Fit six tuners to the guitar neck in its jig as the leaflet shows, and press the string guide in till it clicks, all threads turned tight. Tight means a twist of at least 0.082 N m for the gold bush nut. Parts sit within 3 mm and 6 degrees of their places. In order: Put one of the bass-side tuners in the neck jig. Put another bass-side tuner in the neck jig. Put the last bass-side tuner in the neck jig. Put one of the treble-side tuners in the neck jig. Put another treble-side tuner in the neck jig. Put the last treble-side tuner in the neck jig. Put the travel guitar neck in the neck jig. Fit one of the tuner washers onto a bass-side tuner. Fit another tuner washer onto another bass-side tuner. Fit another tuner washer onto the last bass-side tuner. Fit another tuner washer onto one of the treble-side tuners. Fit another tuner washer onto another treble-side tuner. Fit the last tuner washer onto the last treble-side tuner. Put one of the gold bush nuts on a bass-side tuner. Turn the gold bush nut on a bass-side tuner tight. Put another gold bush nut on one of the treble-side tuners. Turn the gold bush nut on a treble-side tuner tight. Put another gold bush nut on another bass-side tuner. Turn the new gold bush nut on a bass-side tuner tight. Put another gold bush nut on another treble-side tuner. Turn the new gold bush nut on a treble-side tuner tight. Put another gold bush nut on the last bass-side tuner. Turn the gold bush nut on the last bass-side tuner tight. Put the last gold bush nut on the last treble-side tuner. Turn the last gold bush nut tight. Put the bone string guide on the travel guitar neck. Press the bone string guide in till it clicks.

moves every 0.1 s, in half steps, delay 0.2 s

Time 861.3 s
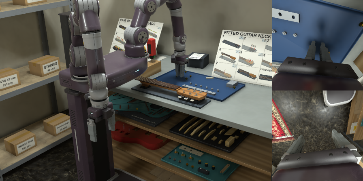C523 R459677545500600500563500578094e452553566 L554687735501600499425501566019e538563722

L425500582
L437500570
L450502553
L468506533
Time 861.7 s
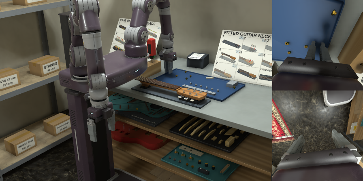C523 R459677545500600500563500578094e452553566 L539687752501600499425502566019e526563734

L484512516
L492516507
L498520504
L498520501
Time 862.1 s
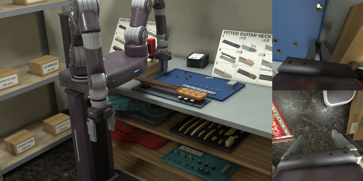C523 R459677545500600500563500578094e452553566 L535689756501600499425501566019e523566737

L499518498
L499512498
hold
hold
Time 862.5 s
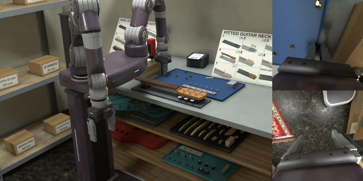C523 R459677545500600500563500578094e452553566 L535694757500600500425501566019e524569739

L500498500501500502481
hold
hold
hold
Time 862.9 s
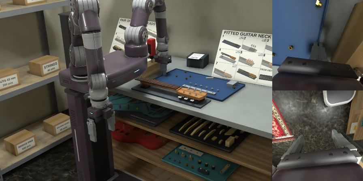C523 R459677545500600500563500578094e452553566 L535694757500600500425500566004e525569739

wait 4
L499494498
L499492498
L501490497
L504490495
L512494488
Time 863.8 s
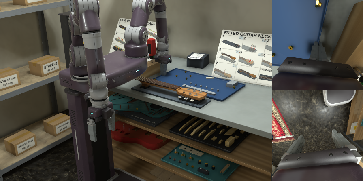C523 R459677545500600500563500578094e452553566 L535693757500600500425499566004e525568739

L519496484
L521496481
L523494479499500498500
L522496478
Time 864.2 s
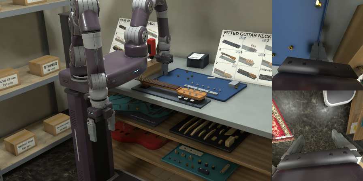C523 R459677545500600499563500578094e452553566 L538692754499600500425499566004e527568737

L522496478
L522496478
L524496478
L524496478
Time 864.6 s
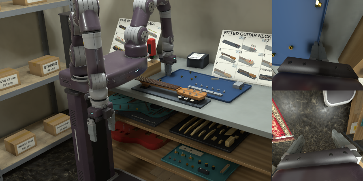C523 R459677545500600499563500578094e452553566 L543692749500600500425500566004e531568734

L523496479499502498500
L522496478
L522496478
L523496479
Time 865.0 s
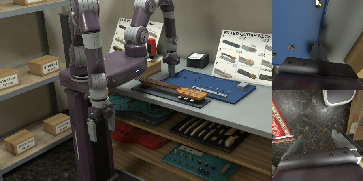C523 R459677545500600500563500578094e452553566 L548692745500600500425500566004e535568731

L524496478
L522496478
L522496478
L523496479
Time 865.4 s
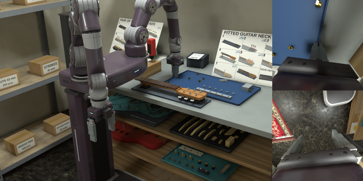C523 R459677545500600500563500578094e452553566 L553692741500600500425500566004e538568727

L523496479
L523496479
L522496478
L518498480
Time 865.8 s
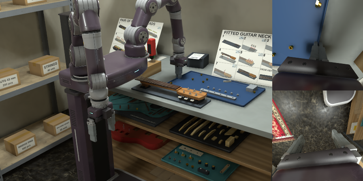C523 R459677545500600500563500578094e452553566 L558692736500600500425500566004e542568724

L514496485
L508496493
hold
hold
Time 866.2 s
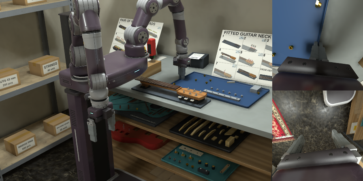C523 R459677545500600500563500578094e452553566 L561692733500600500425500566004e544568721

hold
L508496490
L518496483
L523496479
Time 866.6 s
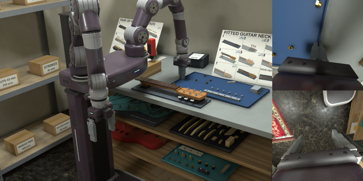C523 R459677545500600500563500578094e452553566 L562692733500600500425500566004e544568721

L523496479
L521496481501500497500
L521496481
L518496483
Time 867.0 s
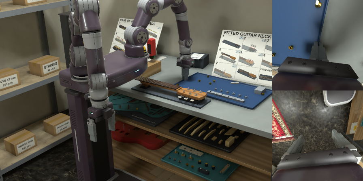C523 R459677545500600500563500578094e452553566 L566692729500600500425500566004e547569717

L513496487
hold
L501496497
L499496498501500497500
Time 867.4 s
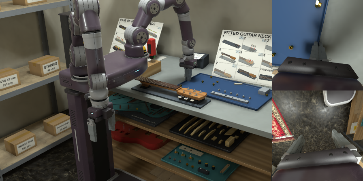C523 R460677545500600500563500578094e452553566 L569692726500600500425500566004e549569715

hold
hold
L500498500
L500502500
L500504500
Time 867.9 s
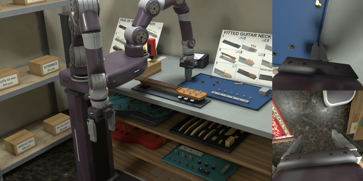C523 R459677545500600500563500578094e452553566 L569692726500600500425500566004e549569715

L497504499
hold
L497498499500500500516
hold
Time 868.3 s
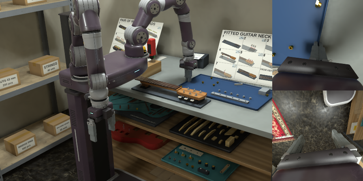C523 R459677545500600500563500578094e452553566 L569694726501600500425500566004e549570716

hold
hold
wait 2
L499478510500494500500
L498458524500486500500
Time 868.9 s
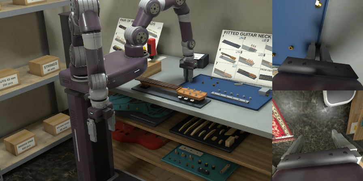C523 R459677545500600500563500578094e452553566 L569694726501600500425500566020e549570716

L494464557500466500500
L491482587500450500500
L492494593500446500500
L495498582500452500500
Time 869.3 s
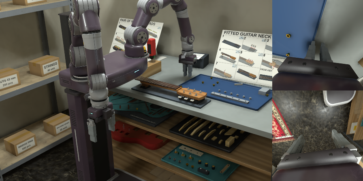C523 R459677545500600500563500578094e452553566 L569687737501600500412501547020e544566721

L496498560501466502500
L496498540501478502500
L498498520502488499500
hold
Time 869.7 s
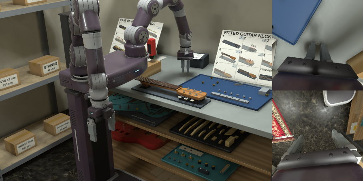C523 R459677545500600500563500578094e452553566 L568687751500600499402500522020e542569728

hold
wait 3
L499498498
hold
hold
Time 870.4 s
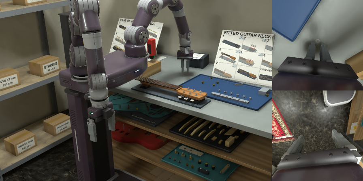C523 R459677545500600500563500578094e452553566 L568687751500600500402500520020e542569728

L497518499498508501500
L499536498498514501500
L499538498498510501500
L500526500500506500500
L497518499
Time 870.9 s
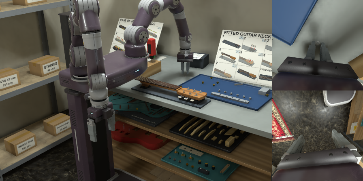C523 R459677545500600500563500578094e452553566 L568693751500600499404500526020e544574730

L497512499
hold
L498504501
hold
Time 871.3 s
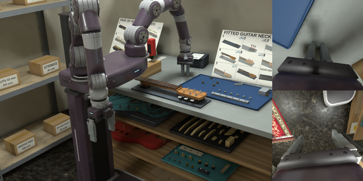C523 R459677545500600500563500578094e452553566 L568696751500600499404500528020e545576731

L500504500500500500497
hold
L499504498500500500497
hold
L497504499500500500497
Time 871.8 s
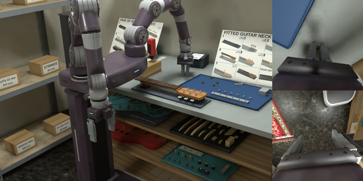C523 R459677545500600500563500578094e452553566 L568696751500600499404500528015e545576731

hold
hold
L499504498500498500496
L499504498500498500509
